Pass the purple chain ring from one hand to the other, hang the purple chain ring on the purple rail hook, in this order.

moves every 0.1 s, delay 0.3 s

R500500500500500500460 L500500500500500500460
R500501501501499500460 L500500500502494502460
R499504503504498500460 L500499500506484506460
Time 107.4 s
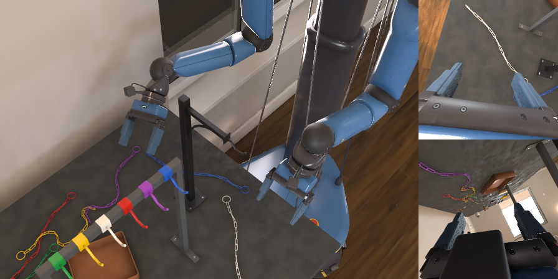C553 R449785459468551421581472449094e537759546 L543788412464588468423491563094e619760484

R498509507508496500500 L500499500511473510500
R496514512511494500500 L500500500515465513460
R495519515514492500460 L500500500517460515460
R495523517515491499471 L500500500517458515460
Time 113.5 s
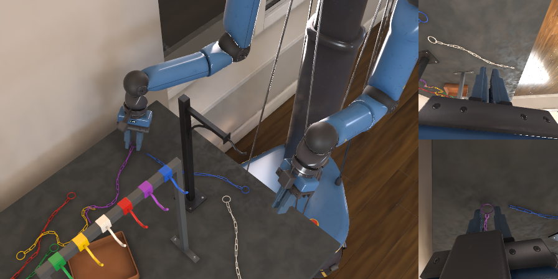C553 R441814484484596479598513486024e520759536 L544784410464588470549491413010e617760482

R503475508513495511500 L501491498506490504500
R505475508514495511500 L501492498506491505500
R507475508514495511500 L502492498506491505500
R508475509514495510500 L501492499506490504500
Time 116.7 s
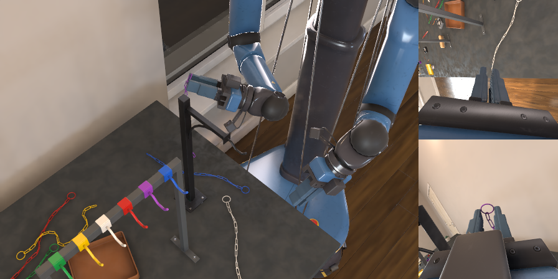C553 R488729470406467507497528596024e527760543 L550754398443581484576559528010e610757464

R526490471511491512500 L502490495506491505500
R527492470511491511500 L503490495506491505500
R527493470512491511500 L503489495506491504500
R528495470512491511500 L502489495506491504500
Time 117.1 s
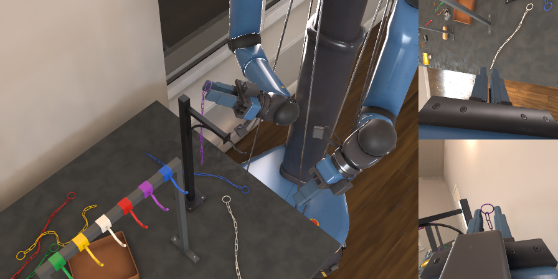C553 R500724457414451487480510597024e527760541 L551750396440579484567560544010e610756461

R527497470512491511500 L502489495507491504500
R527499469513491511500 L502489495507491504500
R527500469513492511500 L502490496506491505500
R526502470513493511500 L501489497506491505500
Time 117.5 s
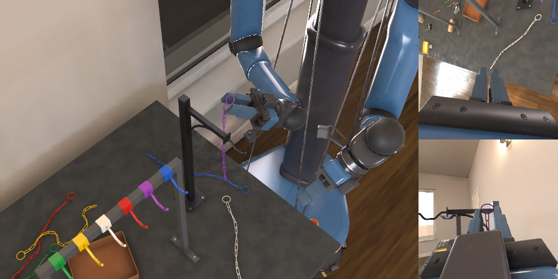C553 R512721444426442467467488594024e528760538 L552745394437576482555559559010e610755459

R525504469513493511500 L501489497506490504500
R524505469514493510500 L500490497506490504500
R523506470514493509500 L499490498507491504500
R521508470514493510500 L498489499507491505500
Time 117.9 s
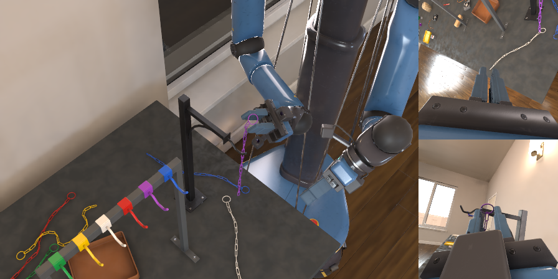C553 R524722430441439447461464585024e529760536 L553740392435573481542556572010e610754456

R518509469515493510500 L498490499506491505500
R515510470515494509500 L497491500506491504500
R512511471515494509500 L495491502506491504500
R507510472514495509500 L494491503506492504500
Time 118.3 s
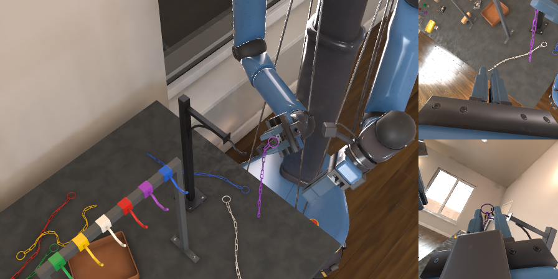C553 R534725416457444429461441571024e531759532 L552736391433571479527550582010e609753454

R502508474513496508500 L494492504506492504500
R497506478512497507500 L493494504505493503500
R493503482511497506500 L494495504504494503500
R489499485508498505500 L495496504503495503500
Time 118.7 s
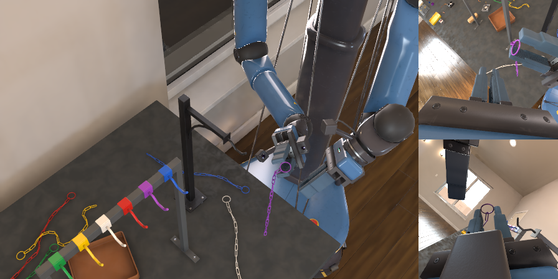C553 R539730403470456415465422553024e531759529 L550732392432569476512543589010e608753453

R488497489506499504500 L496497504503497502500
R491497493504500502500 L497498503502498501500
R494499496502500501500 L498498501
R497500498
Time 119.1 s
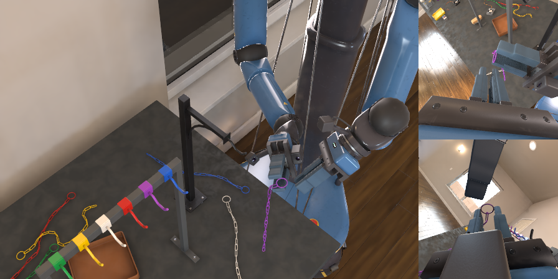C553 R536731395477466409471413540024e531759526 L547730393431568474503538593010e607753454

hold
hold
hold
hold
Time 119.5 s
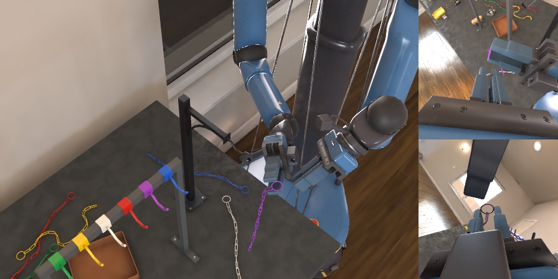C553 R533730393477469408472411537024e531759525 L547729394431567474501537593010e607753454

hold
hold
hold
hold
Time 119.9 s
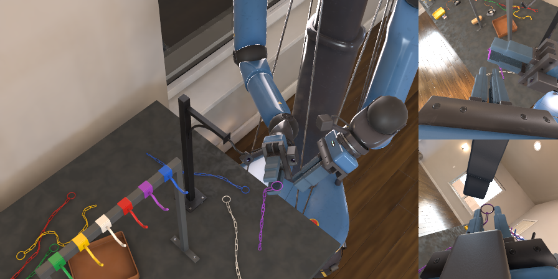C553 R533730393477469408472411537024e531759525 L547729394431567474501537593010e607753454

hold
hold
hold
hold
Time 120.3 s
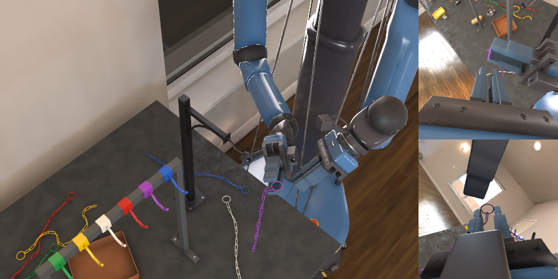C553 R533730393477469408472411537024e531759525 L547729394431567474501537593010e607753454

hold
hold
hold
hold
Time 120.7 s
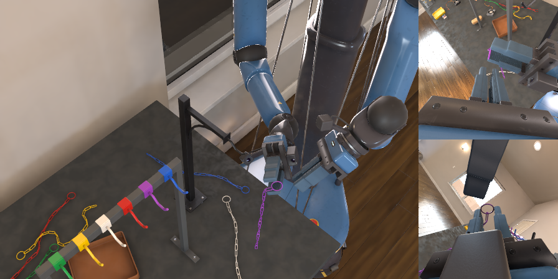C553 R533730393477469408472411537024e531759525 L547729394431567474501537593010e607753454

hold
hold
hold
hold
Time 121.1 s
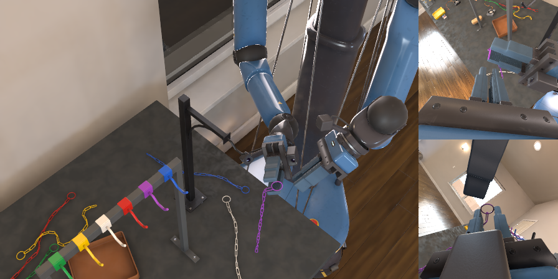C553 R533730393477469408472411537024e531759525 L547729394431567474501537593010e607753454

hold
hold
hold
hold
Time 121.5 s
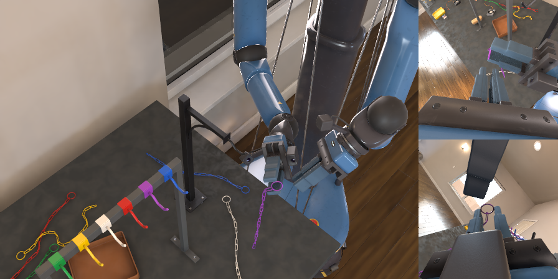C553 R533730393477469408472411537024e531759525 L547729394431567474501537593010e607753454

hold
R500499501500500500507 L498500500501500500500
L495501499502500500500
R500500500 L491502498503500500500
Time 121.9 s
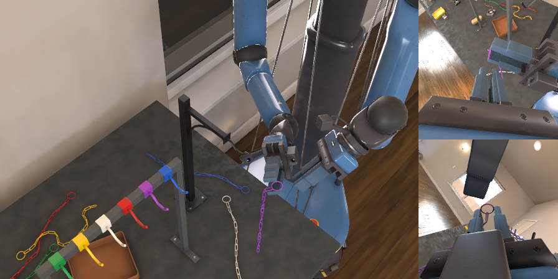C553 R533730393477469408472411537024e531759525 L547729394431567474501537593010e607753454

L489502497503501500500
L490502498502501500500
L492502499
L495501500
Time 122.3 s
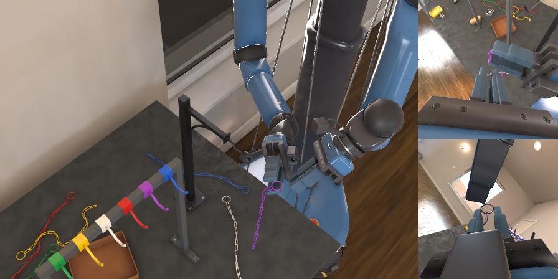C553 R533730393477469408472411537024e531759525 L544730393431568477501533594010e606752453

L497500500
hold
hold
hold
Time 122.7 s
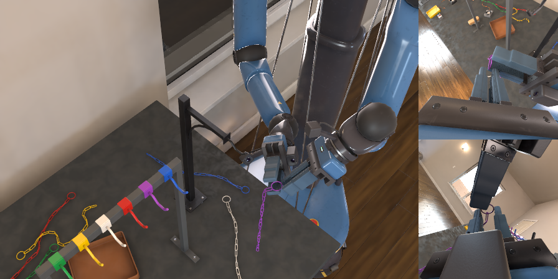C553 R533730393477469408472411537024e531759525 L541731392431569478502532595010e604752452

L500500500500500500490
hold
hold
hold
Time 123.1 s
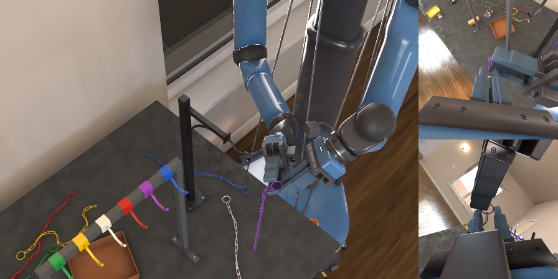C553 R533730393477469408472411537024e531759525 L541731392431569478502532595010e604752452

hold
hold
hold
hold
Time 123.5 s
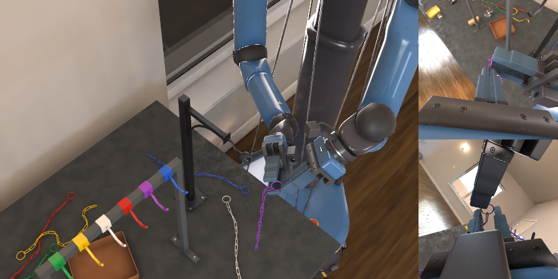C553 R533730393477469408472411537024e531759525 L541731392431569478502532595001e604752452

hold
hold
hold
hold
